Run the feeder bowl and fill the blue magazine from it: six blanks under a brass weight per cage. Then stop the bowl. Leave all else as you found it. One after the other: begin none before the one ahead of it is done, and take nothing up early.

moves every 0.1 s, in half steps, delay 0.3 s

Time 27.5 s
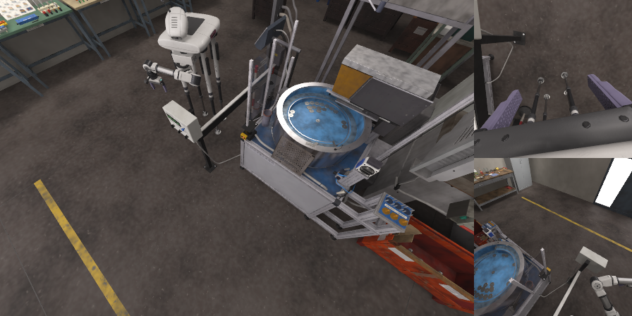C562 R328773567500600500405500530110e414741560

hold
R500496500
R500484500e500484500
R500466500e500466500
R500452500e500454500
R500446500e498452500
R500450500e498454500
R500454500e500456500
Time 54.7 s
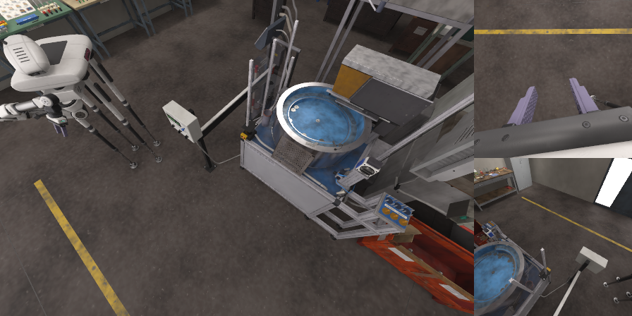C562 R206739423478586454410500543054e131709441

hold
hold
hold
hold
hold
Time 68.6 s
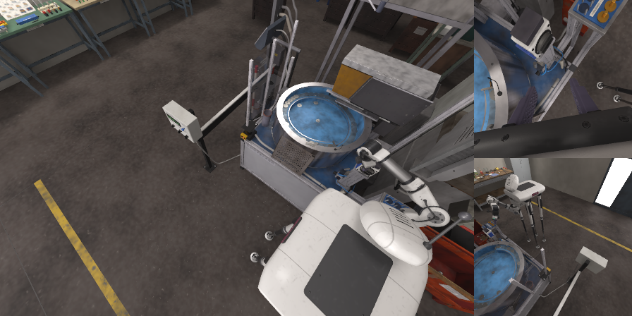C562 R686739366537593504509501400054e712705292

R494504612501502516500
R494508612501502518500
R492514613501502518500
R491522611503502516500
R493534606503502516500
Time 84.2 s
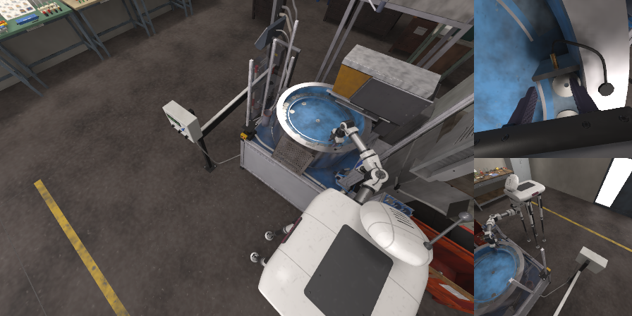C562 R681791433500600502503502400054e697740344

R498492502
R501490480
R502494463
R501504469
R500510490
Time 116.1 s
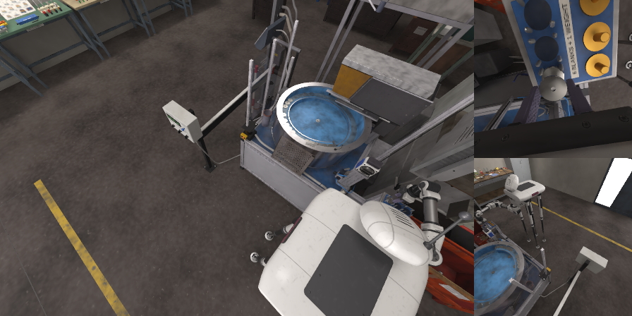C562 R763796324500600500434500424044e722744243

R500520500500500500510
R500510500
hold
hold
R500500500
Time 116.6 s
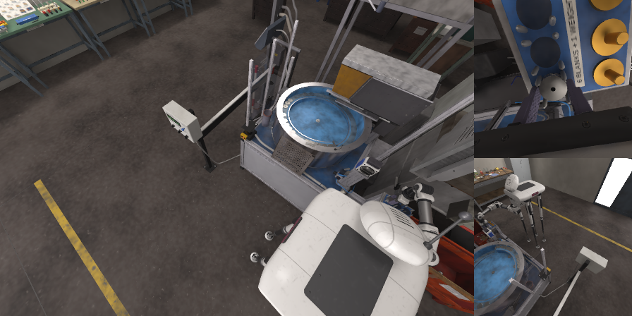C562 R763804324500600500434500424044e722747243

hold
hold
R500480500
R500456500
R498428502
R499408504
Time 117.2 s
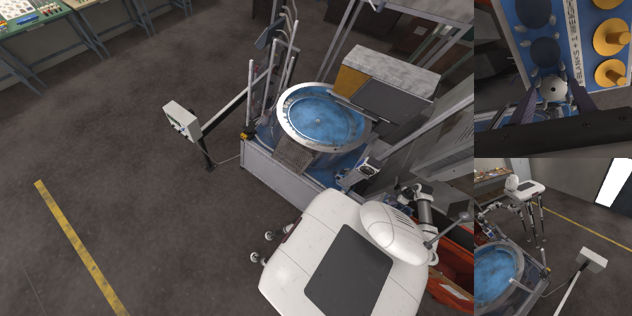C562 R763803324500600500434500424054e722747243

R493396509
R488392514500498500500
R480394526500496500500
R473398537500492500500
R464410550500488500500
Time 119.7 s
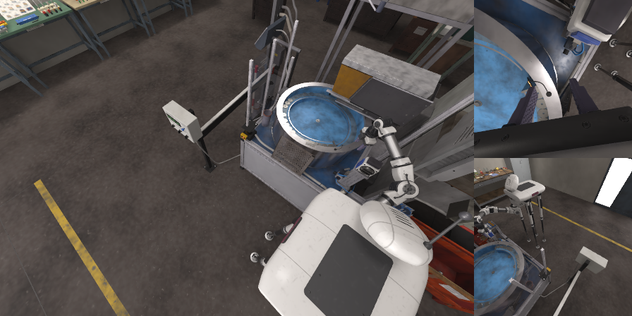C562 R699754408500600502495502400054e709721321

R447562571500492500500
R458576555502496500500
R472586539
R485576521
R493556509
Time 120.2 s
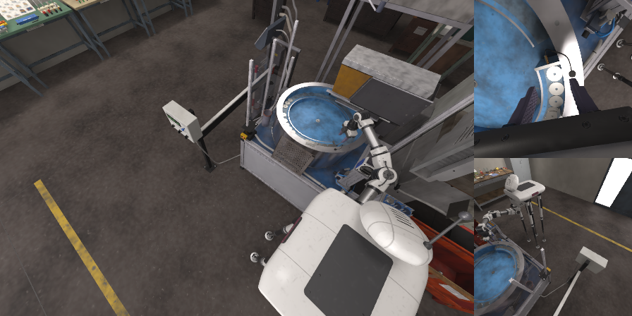C562 R685765427500600501504501400054e699726337

R500530502
hold
hold
hold
R498506500
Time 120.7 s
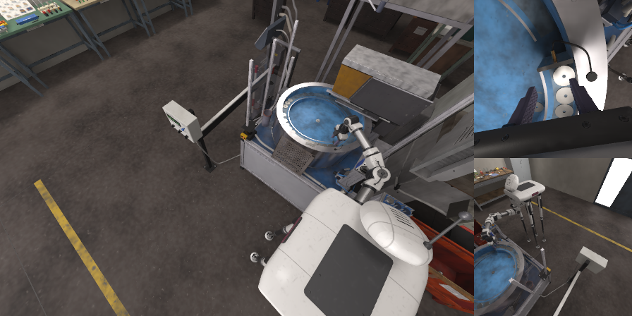C562 R682780431500600502503502400054e698734341

R498518500
R496534501
R496542501
R496542501
R498536500
R500524500
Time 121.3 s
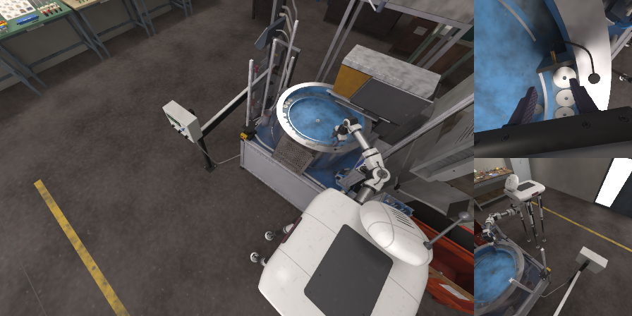C562 R681784431500600503503503400054e699736341

R500514502
R500506512
R498502525
R499502529
R500502524
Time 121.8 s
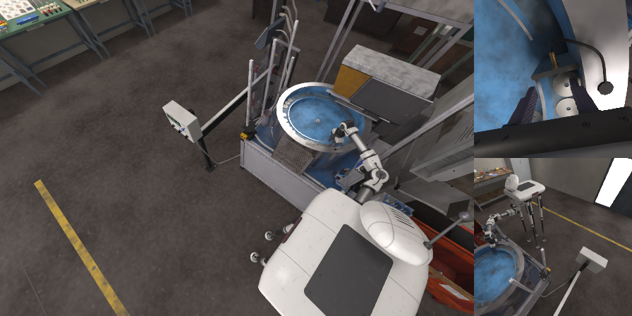C562 R681791431500600503503503400054e699739342

R500496514
R500490502
R501490480
R502494461
R501504469
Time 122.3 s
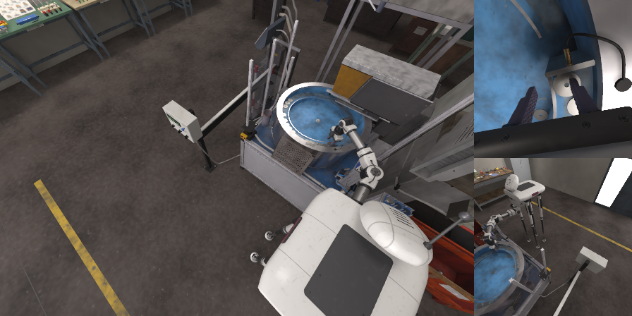C562 R681791436500600502503502400054e695740346

R500510490
R500512502
R500510502
hold
hold
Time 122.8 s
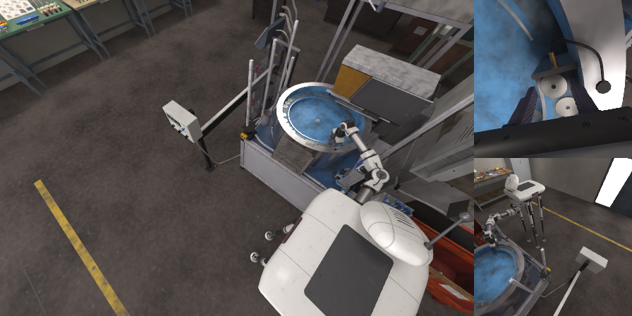C562 R681791431500600503503503400054e700739341

R500500500500500500460
R500500500500500500460
R500500500500500500460
hold
R500500500500500500460
R500500500500500500490
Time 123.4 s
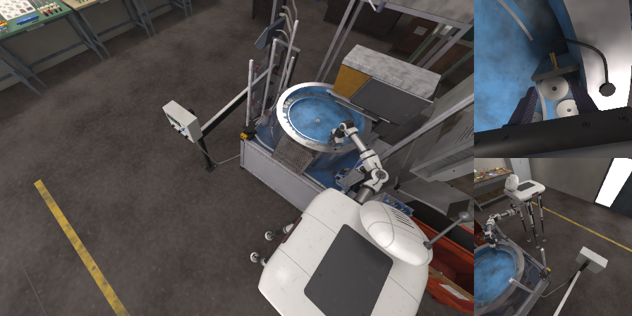C562 R681792431500600503503503400054e700740341

R500500500500500500490
R500500500500500500490
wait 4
R500480500
R500458500
R500428498
R503408493
R513396482
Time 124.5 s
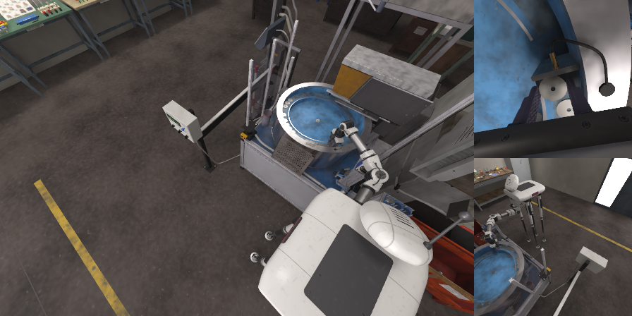C562 R681789431500600503503503400044e699738341

R525400468
R538412449498504500500
R550426435498508500500
R559444424498514500500
R564460417498516500500
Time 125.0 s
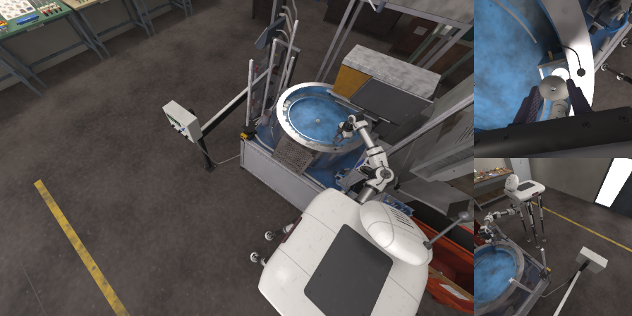C562 R684768427500600503503503400044e699728338

R565474415498518500500
R567484412498520500500
R567492410498520500500
R569496410498520500500
R569500410498520500500
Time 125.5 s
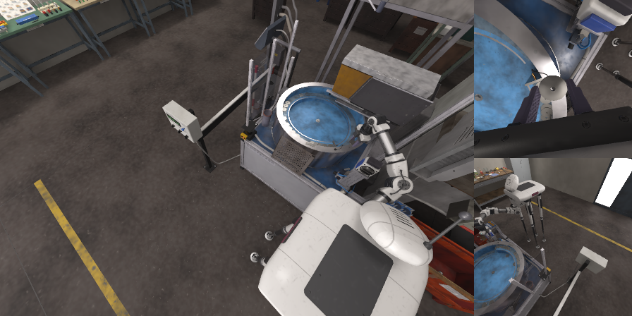C562 R698754408500600502492502400044e709721320

R569500412500520500500
R569500412500520500500
R569500410498520500500
R567500410498520500500
R567500410498520500500
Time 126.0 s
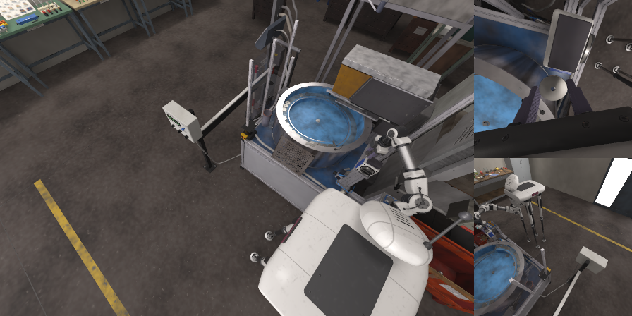C562 R716753385501600502474502404044e719720297

R569498410498520502500
R569500410498520502500
R569504412498520500500e494500428
R567510412498520498500
R565520415500520500500
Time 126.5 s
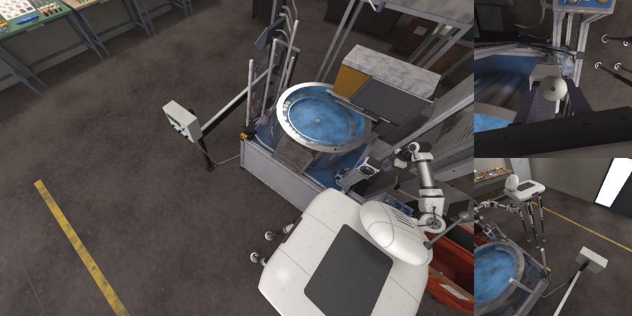C562 R734753361500600501457501410044e722721275

R564532417500518500500
R560550421498516500500
R554566431498514500500
R544582444500512500500
R533594456
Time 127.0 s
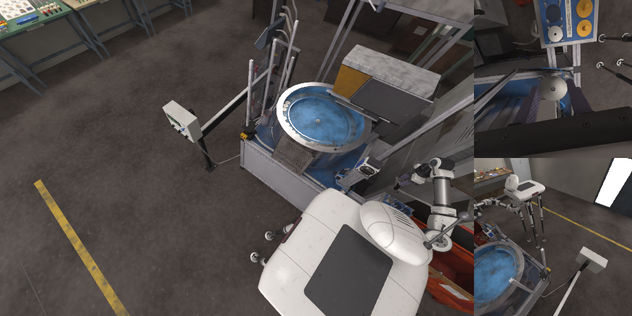C562 R751757339500600501441501419044e721724257

R522600470
R513598482
R505580493
R502556498
R500528500
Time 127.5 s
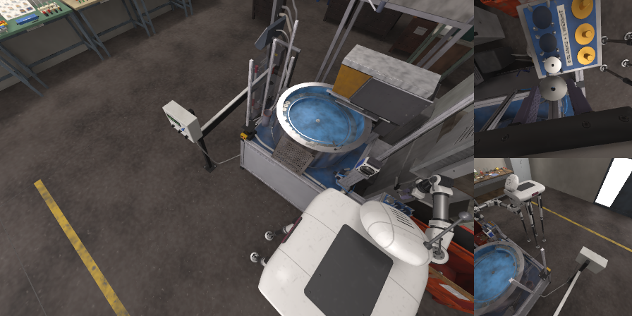C562 R762781324500600500435500424044e721738244

R500510500500502500500
hold
hold
R500506500
R500514500
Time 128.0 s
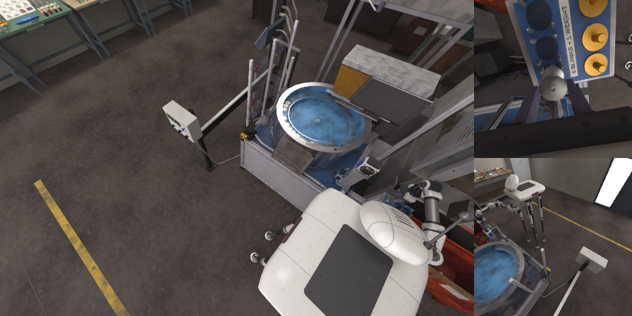C562 R763792324500600500435500424044e721741243

R500526500
R500534500
R500540500
R500538500
R500530500
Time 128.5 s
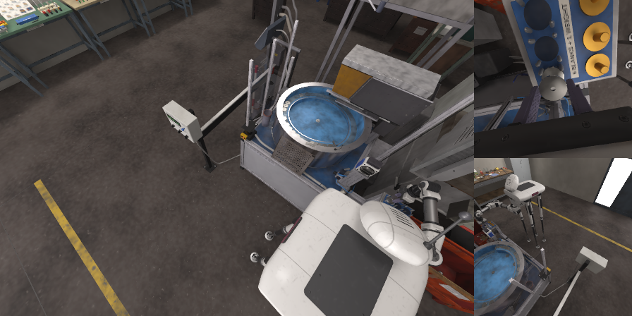C562 R762795324500600500434500424044e721743243

R502520500500500498510
hold
hold
hold
hold
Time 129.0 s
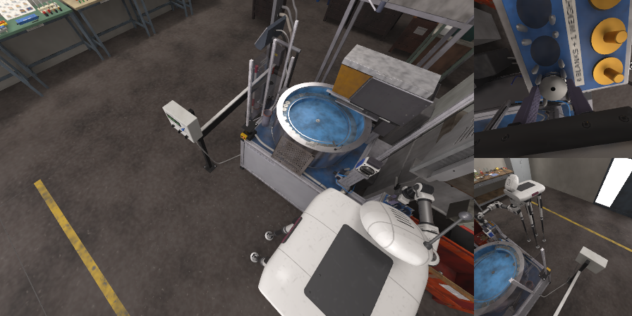C562 R763803324500600500434500424044e722747243

hold
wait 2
R500482500
R500458500
R498428500
R496406503
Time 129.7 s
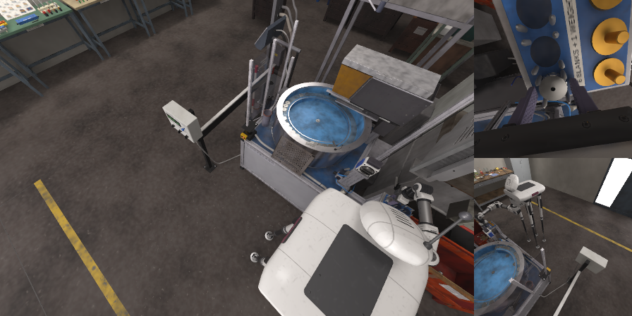C562 R763803324501600500434500424054e722746243

R493396509
R488392516500498502500
R480396528500496502500
R472400537500492500500
R462412551500488500500
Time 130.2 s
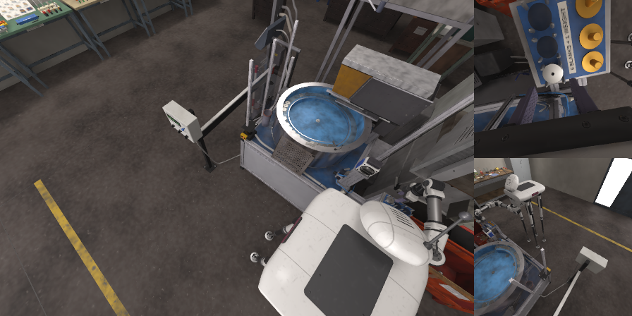C562 R762782325501600500435501424054e721735246

R453424562500484500500
R445442574500482500500
R440456581500480500500
R435472585500480500500
R433486588502480500500
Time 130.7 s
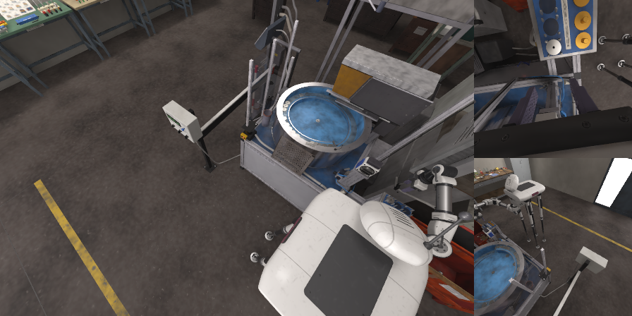C562 R754760335500600500441500419054e720725254

R433496590502480500500
R433498590500480500500
R431500590500480500500
R431500588502480500500
R433500588502480500500
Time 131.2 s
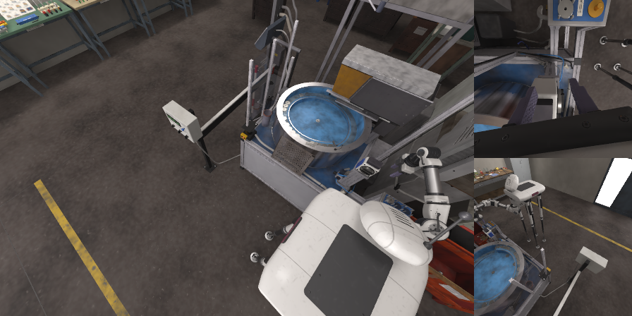C562 R737753357501600501457501410054e722721272

R433500588502480500500
R431502590502480500500
R431500590502480500500
R433500590500480500500
R433502590500480500500
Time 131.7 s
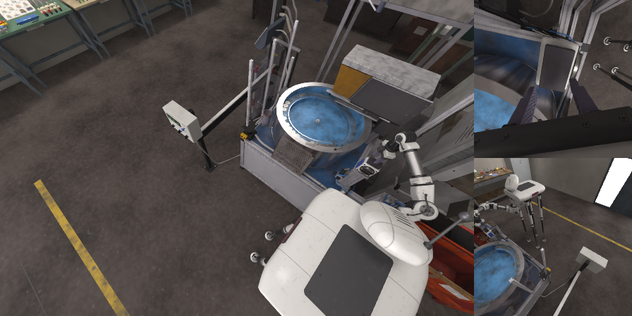C562 R719753381500600501474501404054e720720293

R431506590502482500500
R431512588502482500500
R433520586502482500500
R437530585502484500500
R440546581502490500500
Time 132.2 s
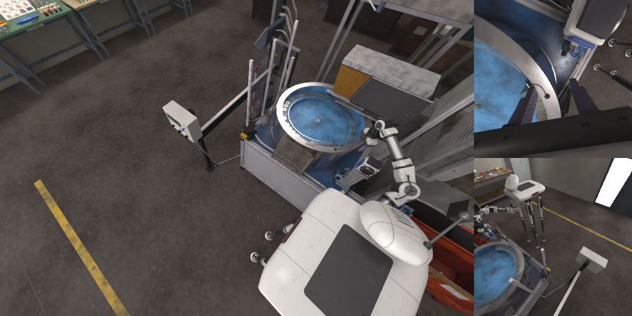C562 R702754404500600501491501400054e711720317

R447562571502494500500
R458578555
R472586539
R487574520
R495554507
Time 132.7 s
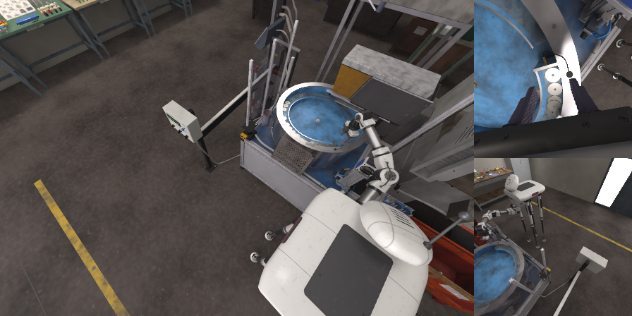C562 R685763425500600502503502400054e699726337

R500530502
hold
hold
hold
hold
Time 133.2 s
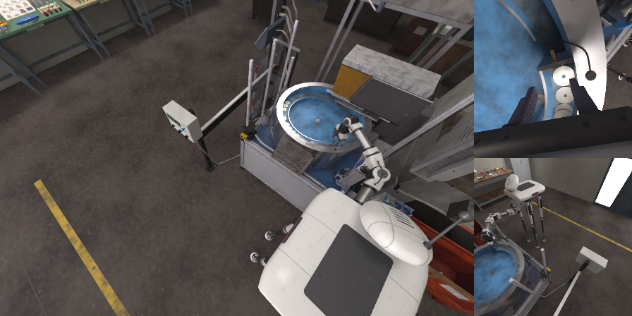C562 R682780431500600502503502400054e698734341

R498508498
R496518499
R496532501
R494542501
R496544501
R498536500
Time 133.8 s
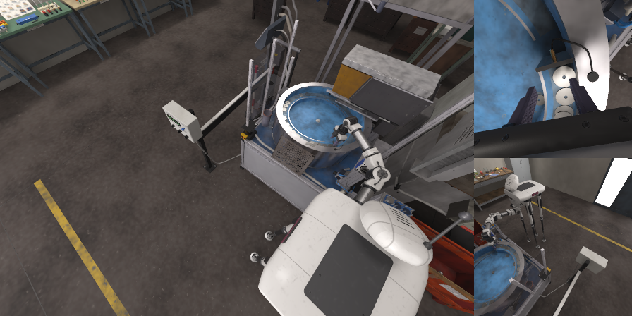C562 R681783431500600503503503400054e699735341

R500524500
R500514502
R500506514
R502502526
R500502528
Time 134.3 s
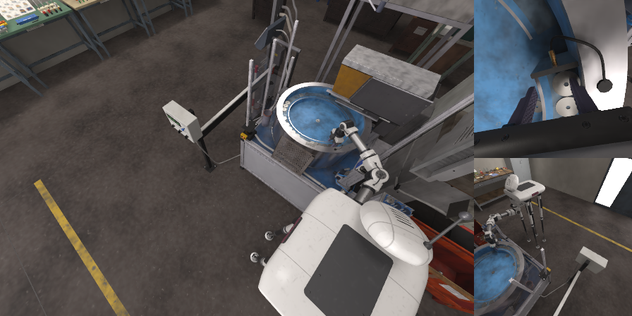C562 R680791431500600502503502400054e700739341

R502500522
R502496514
R500490502
R501490480
R502494461
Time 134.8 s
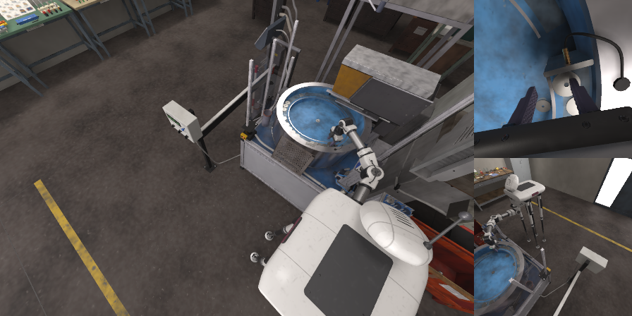C562 R681791436500600502503502400054e695740345

R503504469
R500510490
R498512502
R498510502
hold
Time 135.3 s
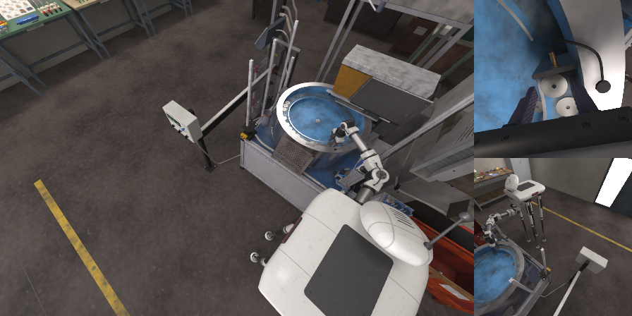C562 R681791431500600503503503400054e700739341

hold
R500500500500500500460
R500500500500500500460
R500500500500500500460
hold
R500500500500500500460
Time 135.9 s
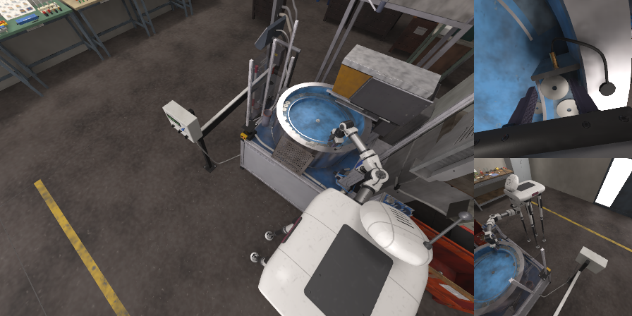C562 R681792431500600503503503400054e700739341

R500500500500500500490
R500500500500500500490
R500500500500500500490
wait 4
R500480500
R500458500
R502428498
R505408493
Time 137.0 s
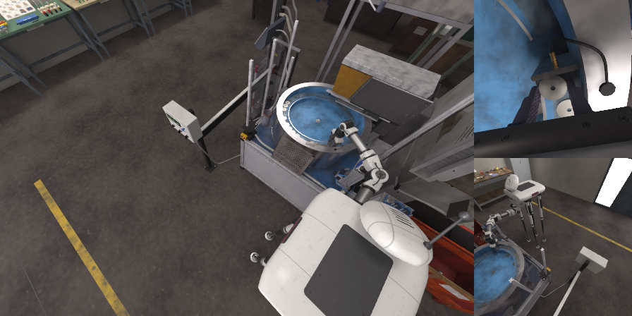C562 R681791431500600502503502400044e700739341

R513398482
R523400468
R538412449498504500500
R550426435498508500500
R559444424498512500500
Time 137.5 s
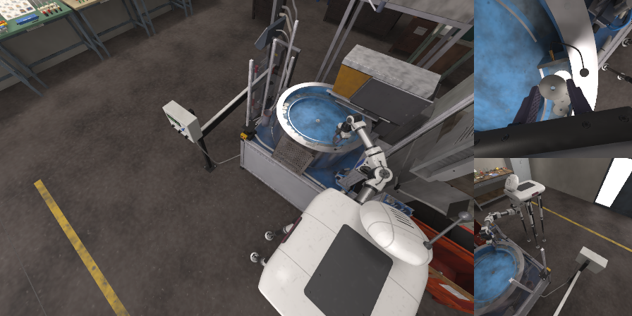C562 R683771429500600503503503400044e698731340

R562460417500516500500
R565474415498518500500
R567484412498520500500
R569492412498520500500
R569496410498520500500
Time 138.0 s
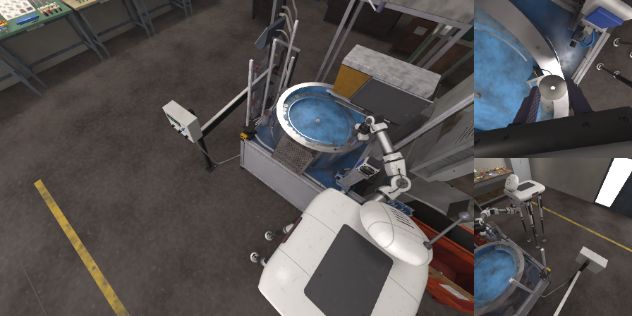C562 R698754408500600503492503400044e709721320

R569498410498520500500
R567500410498520500500
R569500410498520500500
R569500410498520500500
R569498412500520500500
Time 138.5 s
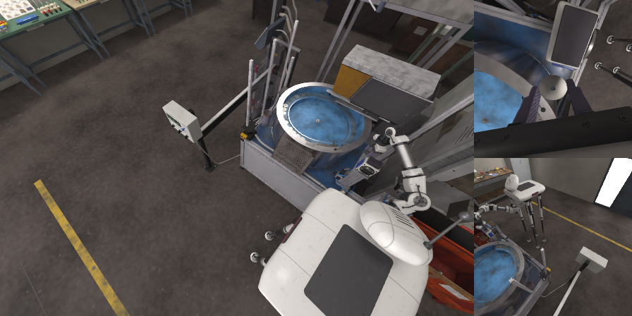C562 R716753385501600502474502403044e719720297

R567500412498520500500
R569500410498520502500
R567500410498520502500
R569504410500520500500
R567510412500520498500e493502430
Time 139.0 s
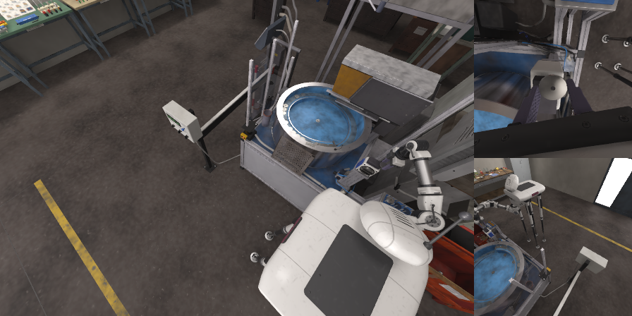C562 R732753364501600501458501409044e722720279

R567520414498520500500
R564532417498520500500
R558550422498516500500
R552566431500514500500
R544582444500510500500
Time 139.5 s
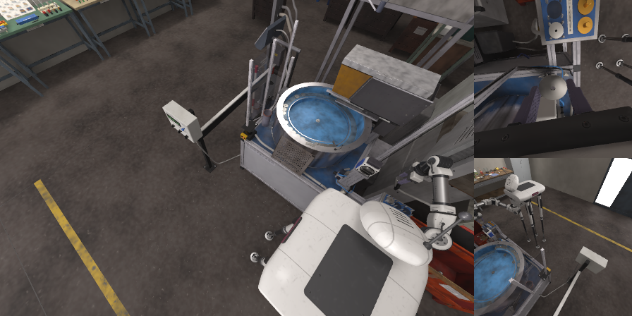C562 R750756341500600500443500418044e721722260

R534594458500506500500
R522600472
R513598482
R507580491
R501558496
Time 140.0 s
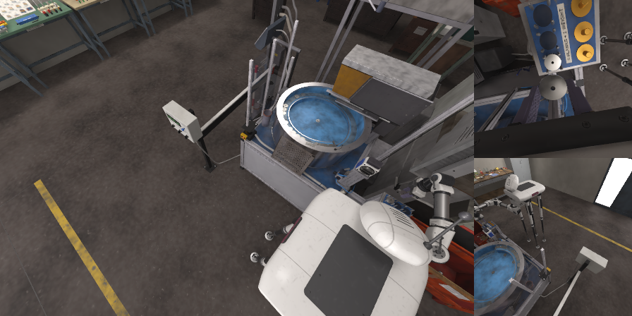C562 R761776326500600500435500424044e720732247

R500530500
hold
hold
hold
R500504500
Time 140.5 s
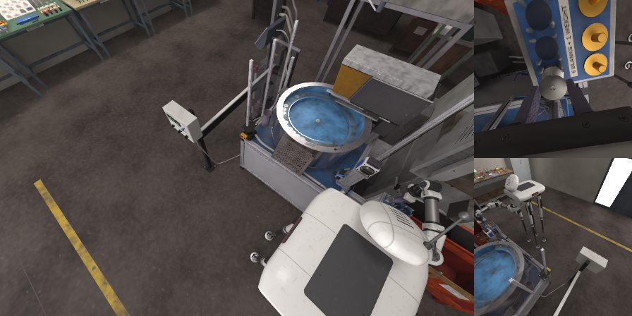C562 R762792324500600500435500424044e721741243

R500512500
R500524500
R500534500
R500538500
R498536500
R498528500
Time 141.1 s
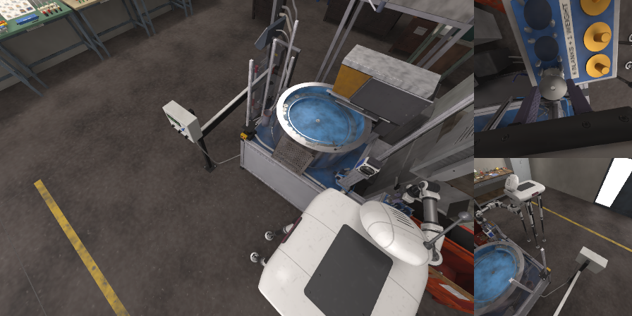C562 R762795324500600500435500424044e721743243

R500518500500502500510
R502508500
R500502500500500500500
R500500500
hold
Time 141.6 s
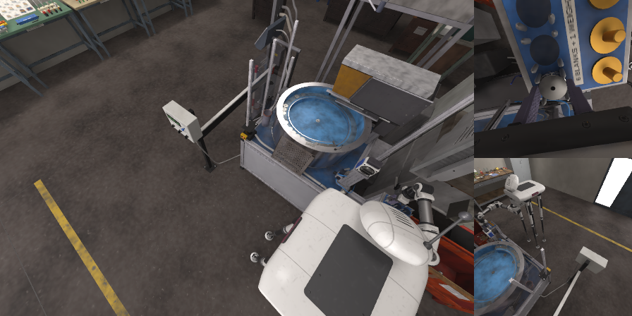C562 R762803324500600500434500425044e722747243

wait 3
R500488500
R500474500
R495462495
R488458486500500500478
R472466462
